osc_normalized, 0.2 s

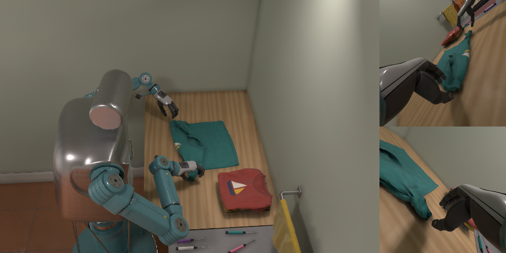R 426 12 827, 29 6 -95, 93 20 30, 42, tips 15 18 124, 21 76 125, 4 76 125. L 359 424 833, 22 -19 -96, -73 62 -29, 39, tips 15 -20 125, 21 -74 125, 4 -74 125. Base. Camera 241 -1049 2220, 11 70 -71, 99 -14 2

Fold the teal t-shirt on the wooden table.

[0.002, 0.002, 0.072, -0.009, 0.053, -0.038, 0.09, 0.000, 0.000, 0.000, 0.000, 0.000, 0.000, 0.000, 0.000, 0.000, 0.001, 0.021, 0.083, 0.037, 0.052, 0.077, 0.13, 0.000, 0.000, 0.000, 0.000, -0.006, 0.000, 0.000, -0.006, 0.000, 0.000, 0.000, 0.000]
